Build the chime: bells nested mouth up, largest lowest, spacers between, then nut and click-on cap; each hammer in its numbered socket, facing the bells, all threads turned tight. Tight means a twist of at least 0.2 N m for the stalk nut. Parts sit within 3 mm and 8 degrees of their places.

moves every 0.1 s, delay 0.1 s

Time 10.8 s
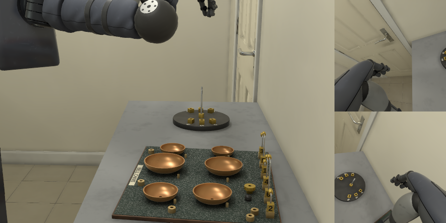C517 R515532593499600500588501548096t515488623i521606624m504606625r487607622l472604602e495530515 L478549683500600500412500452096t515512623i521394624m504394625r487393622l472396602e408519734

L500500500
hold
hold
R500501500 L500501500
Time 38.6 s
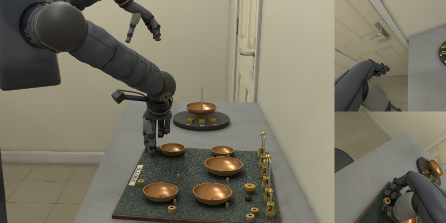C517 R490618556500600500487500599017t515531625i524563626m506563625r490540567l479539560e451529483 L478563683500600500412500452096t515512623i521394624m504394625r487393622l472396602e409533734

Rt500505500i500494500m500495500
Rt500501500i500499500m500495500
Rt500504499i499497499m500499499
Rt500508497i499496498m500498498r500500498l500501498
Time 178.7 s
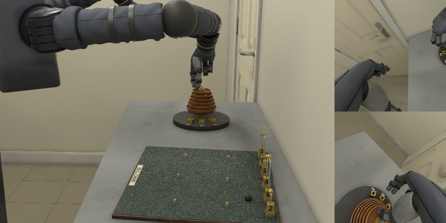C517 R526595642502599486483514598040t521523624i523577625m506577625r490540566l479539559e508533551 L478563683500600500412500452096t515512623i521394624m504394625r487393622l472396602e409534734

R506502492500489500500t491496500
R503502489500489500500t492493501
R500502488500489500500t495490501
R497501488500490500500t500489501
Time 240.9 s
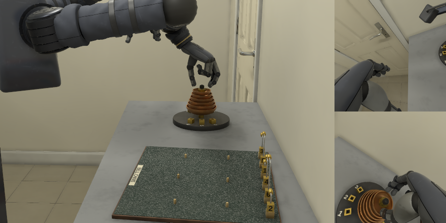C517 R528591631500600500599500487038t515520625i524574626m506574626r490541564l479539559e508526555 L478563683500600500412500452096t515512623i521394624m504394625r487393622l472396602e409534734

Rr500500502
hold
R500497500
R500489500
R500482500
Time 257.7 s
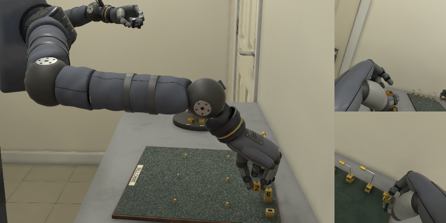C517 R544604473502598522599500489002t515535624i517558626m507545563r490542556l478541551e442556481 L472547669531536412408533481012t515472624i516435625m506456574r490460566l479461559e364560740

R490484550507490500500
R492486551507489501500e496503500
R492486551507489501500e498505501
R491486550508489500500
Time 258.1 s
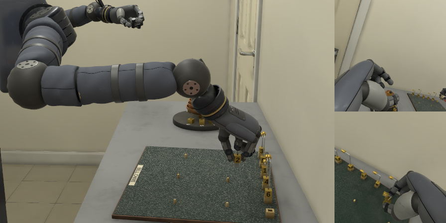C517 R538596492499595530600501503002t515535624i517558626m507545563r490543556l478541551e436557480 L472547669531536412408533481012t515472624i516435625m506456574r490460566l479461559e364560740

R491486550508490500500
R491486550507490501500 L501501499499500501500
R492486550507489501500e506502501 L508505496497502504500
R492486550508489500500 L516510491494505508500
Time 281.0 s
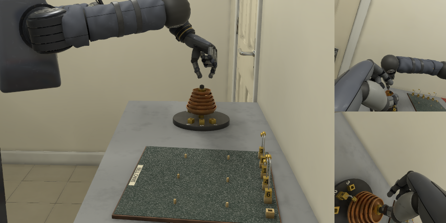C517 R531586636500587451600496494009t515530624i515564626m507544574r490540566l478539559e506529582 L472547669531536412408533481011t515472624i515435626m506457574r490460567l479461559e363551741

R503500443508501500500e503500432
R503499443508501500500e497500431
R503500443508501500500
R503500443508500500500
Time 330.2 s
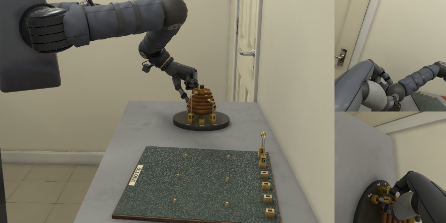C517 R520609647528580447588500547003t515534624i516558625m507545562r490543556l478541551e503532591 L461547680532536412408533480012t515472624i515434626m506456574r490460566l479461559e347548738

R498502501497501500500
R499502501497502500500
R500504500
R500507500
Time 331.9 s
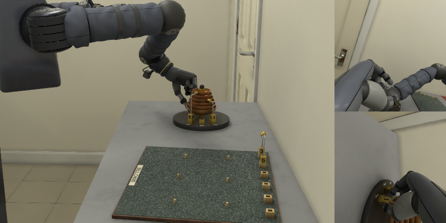C517 R520614647527577443589502545003t515534624i516558625m507545562r490543556l478541551e502536595 L460547680532536412408533480012t515472624i515434626m506456574r490460566l479461559e347548738

R500500499t501497500i500503500
Rt501497500i500503500
Rt500498500
Ri500503500m500499503r500498502l500499501
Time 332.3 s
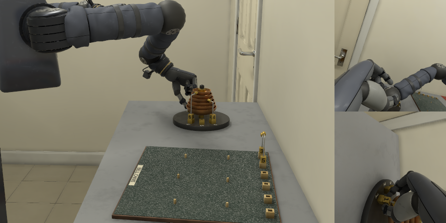C517 R520614647527577443589502545009t516530624i516562626m507545562r490543556l478541551e502536595 L461547680532536412408533480012t515472624i515434626m506456574r490460566l479461559e347548738

Ri499502500m500499504r500499504l501497503
R498497504m500499508r500498507l501498505
R494493512l501499503
R490484519m499500503r500500504l500500502
R488473524m499500502r500500502l500500502e490488518
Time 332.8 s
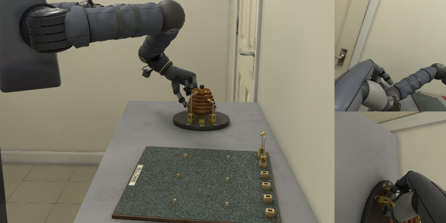C517 R519612649527577443589502545009t515530624i515564626m507544570r490541562l479539556e501535597 L461547680532536412408533480012t515472624i515434626m506456574r490460566l479461559e347548738

R490463515502501500500m500499503r500500502e494479507
R497457494505503500500m500500502l501500502e503472485
R505459472508504501500m500500502r500500502
R510467458510505502500m500501502r500499501l500500502
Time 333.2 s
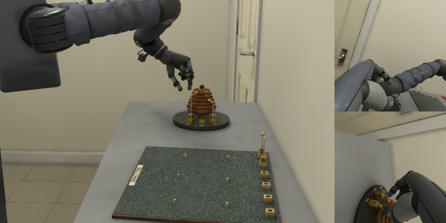C517 R515598654526579444590501543009t515530624i515564626m506543573r490541565l479539558e499527598 L460547681532535412408533480012t515472624i515434626m506456574r490460566l479461559e347548738

R513477451510506502500
R514485448511506502500e511489435
R514491447511506502500e506492433
R513495446511507502500
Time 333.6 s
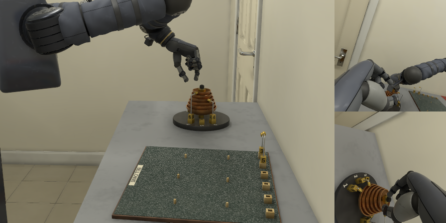C517 R520588635520588456593497536009t515530624i515564626m507544574r490540566l478539560e506520573 L461547680531536412408533480012t515472624i515434626m506456574r490460566l479461559e347548738

R514497446512507502500
R514499445512506502500
R514499445512506502500
R514499445511506502500e476512430
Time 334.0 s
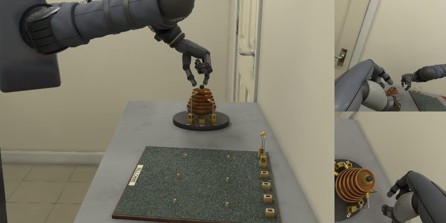C517 R526586613514595471596494526009t515530624i515564626m507544574r490540566l478539560e505522542 L461547680532536412408533480012t515472624i515434626m506456574r490460566l479461559e347548738

R514499445511507501500e469513432
R514500445512507501500
R514500446512506502500
R514500445512506502500
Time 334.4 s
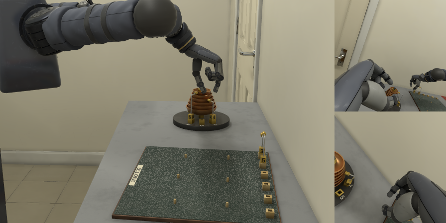C517 R532586590509599487599493516009t515530624i515564626m507544574r490540566l478539560e492529513 L460547680532536412408533480012t515472624i515434626m506456574r490460566l479461559e347548738

R514500445512507502500
R513500445511507502500
R513500445511506501500
R514503445512506501500
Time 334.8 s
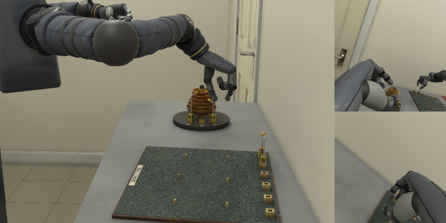C517 R538586568505600504600494505009t515530624i515564626m507544574r490540566l478539560e473540493 L460547680532536412408533480012t515472624i515434626m506456574r490460566l479461559e347548738

R514506445512507501500
R513510446511507502500e467518488
R513516449511506502500e472516491
R513523453511505501500e478511494
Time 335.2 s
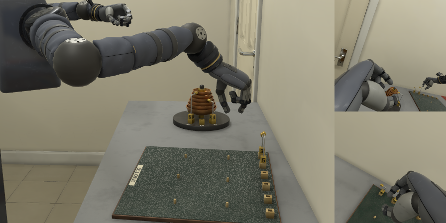C517 R544589545504598520600497495009t515530624i515564626m507544574r490540566l478539560e456548484 L460547680532536412408533480012t515472624i515434626m506456574r490460566l479461559e347548738

R517529460508505501500e492504498
R526529472506504501500e510497503
R531524485504502500500
R528516495
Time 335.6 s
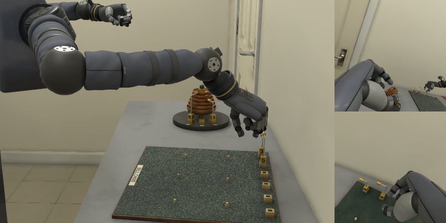C517 R552600529504594533599500488009t515530624i515564626m507544574r490540566l478539560e453550483 L460547680532536412408533480012t515472624i515434626m506456574r490460566l479461559e347548738

R519508501
R508502502
hold
R499500500
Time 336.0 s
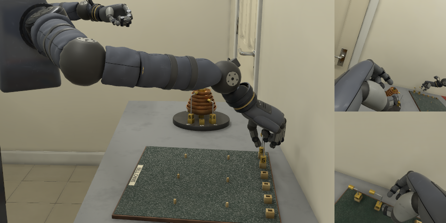C517 R561604528504594534599500488009t515530624i515564626m507544574r490540566l478539560e460546486 L461547680532536412408533480012t515472624i515434626m506456574r490460566l479461559e347548738

hold
hold
hold
R499500501
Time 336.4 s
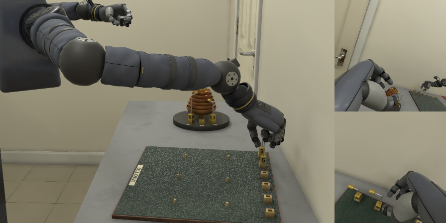C517 R561604528504594534599500487009t515530624i515564626m507544574r490540566l478539560e460546486 L461547680532536412408533480012t515472624i515434626m506456574r490460566l479461559e347548738

hold
hold
hold
R500508503
R501515505
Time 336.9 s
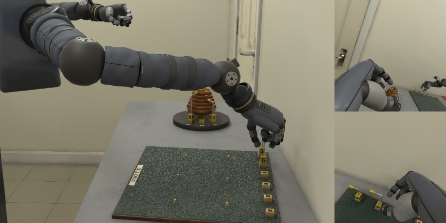C517 R561604528504594534599500487009t515530624i515564626m507544574r490540566l478539560e460546486 L461547680532536412408533480012t515472624i515434626m506456574r490460566l479461559e347548738

R501519506
R501519507
R501516506
R500512504
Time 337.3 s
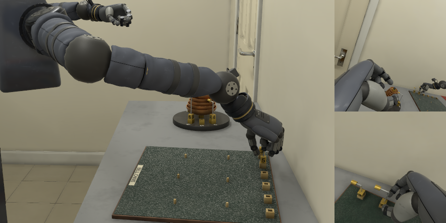C517 R561612531504594534599500487009t515530624i515564626m507544574r490540566l478539560e463545487 L461547680532536412408533480012t515472624i515434626m506456574r490460566l479461559e347548738

R500506502
hold
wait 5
R500500499
hold
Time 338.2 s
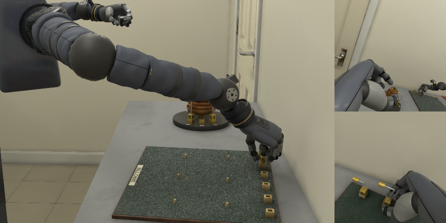C517 R561615532504594534599500487009t515530624i515564626m507544574r490540566l478539560e465544488 L460547680532536412408533480012t515472624i515434626m506456574r490460566l479461559e347548738

hold
hold
Rt500504500i501494500
hold
Rt500504500i501493499
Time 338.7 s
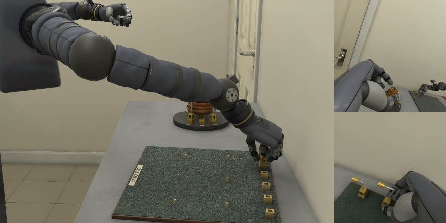C517 R561615532504594534599500487006t515532624i516561626m507544574r490540566l478539560e465544488 L460547680532536412408533480012t515472624i515434626m506456574r490460566l479461559e347548738

Rt500499500
Rt500505499i501493498m500500499l501500499
Rt501511496i502489496m500500497r500500497l501500497
Rt501515495i502487495
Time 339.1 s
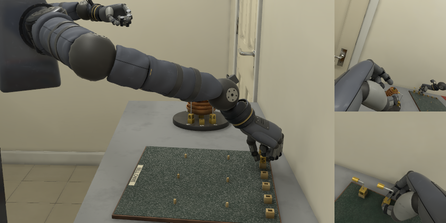C517 R561615532504594534599500487004t515532624i516557625m507544574r490540566l479539559e465544488 L461547680532536412408533480012t515472624i515434626m506456574r490460566l479461559e347548738

Ri502487495m500500497r500500497l501500497
Rm500500497r500500497l501501497
Rm500500497
Rm500500497r500500497l500500498
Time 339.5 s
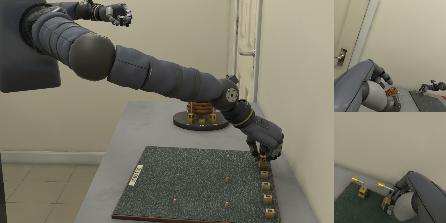C517 R561615532504594534599500487002t515533624i516557625m507544570r490540561l479539555e465544488 L461547680532536412408533480012t515472624i515434626m506456574r490460566l479461559e347548738

Rm500500497r500500497l500500498
hold
R500496500m500500497r500501498l500501498
R500490500
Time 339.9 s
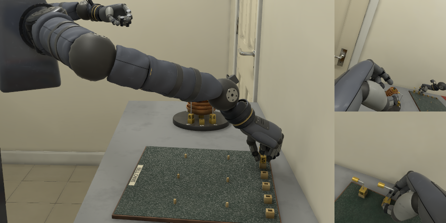C517 R561615532504594534599500487002t515533624i516557625m507544567r490540558l479540553e465544488 L461547680532536412408533480012t515472624i515434626m506456574r490460566l479461559e347548738

R496485500m500500497l500501499
R489482501t502514496m500501498r499501499l500501499
R479481506
R469479513
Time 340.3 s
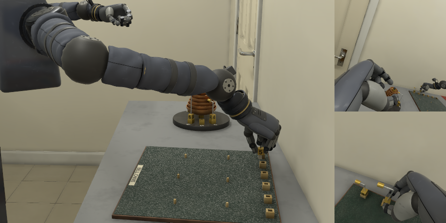C517 R558609532505594534599500487003t515533624i516557625m507545563r490541557l478541551e461546486 L461547680532536412408533480012t515472624i515434626m506456574r490460566l479461559e347548738

R468482526r500502499l500501500
R474490540500498501500
R481497550
R484500553500498500500
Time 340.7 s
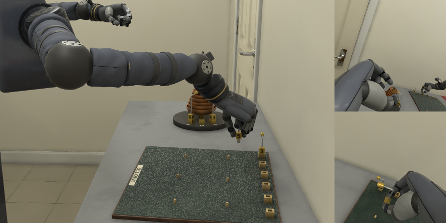C517 R546603544504594534599500489003t515534624i516557625m507545563r490543556l478542551e454548483 L460547680532536412408533480012t515472624i515434626m506456574r490460566l479461559e347548738

R484500553500498500500
R483500552501497501500
R484500552
R484500552500498500500
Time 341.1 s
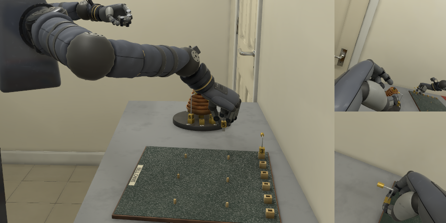C517 R539603567502594534600501492003t515534624i516557625m507545563r490543556l478542551e464544487 L460547680532536412408533480012t515472624i515434626m506456574r490460566l479461559e347548738

R484500552500498500500
R485499552500498500500
R485500552500498500500e540486534
R486501553501498500500
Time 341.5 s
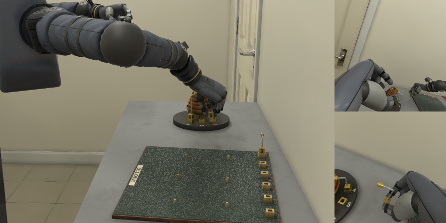C517 R532603589502594534600500494003t515534624i516557625m507545563r490543556l478542551e479540497 L461547680532536412408533480012t515472624i515434626m506456574r490460566l479461559e347548738

R490504549
R494508542500499500500
R498511532
R500513523
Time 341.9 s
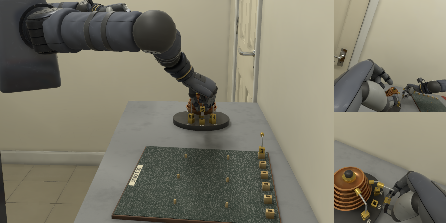C517 R528605609501594534600500496003t515534624i516557625m507545563r490543556l478542551e494536514 L461547680532536412408533480012t515472624i515434626m506456574r490460566l479461559e347548738

R501511513
R500505505e504499507
hold
R500499500
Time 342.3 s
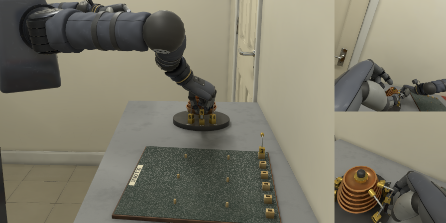C517 R528609613501594534600500496003t515534624i516557625m507545563r490543556l478542551e499537522 L461547680532536412408533480012t515472624i515434626m506456574r490460566l479461559e347548738

hold
R501501500501500500500
R501503499502500501500
R501504498
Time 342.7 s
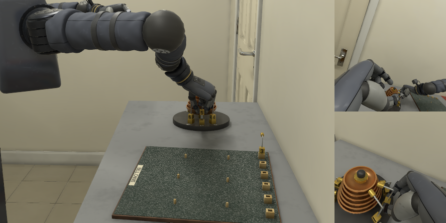C517 R528609614501594535600500496003t515534624i516557625m507545563r490543556l478542551e499536522 L461547680532536412408533480012t515472624i515434626m506456574r490460566l479461559e347548738

R500506498
R499505500
hold
R500500500
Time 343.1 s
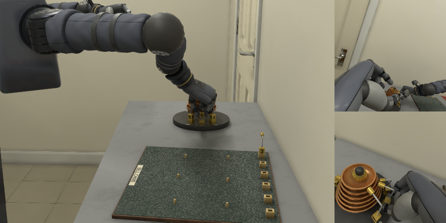C517 R528611613500593536600501496003t515534624i516557625m507545563r490543556l478542551e499538521 L461547680532536412408533480012t515472624i515434626m506456574r490460566l479461559e347548738

hold
hold
R500502500
R500504500
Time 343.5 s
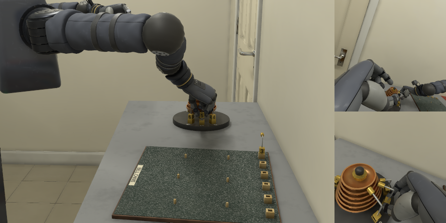C517 R528611613500593536600501496003t515534624i516557625m507545563r490543556l478542551e499538521 L460547680532536412408533480012t515472624i515434626m506456574r490460566l479461559e347548738

R500505500
R500505500
hold
R500501500
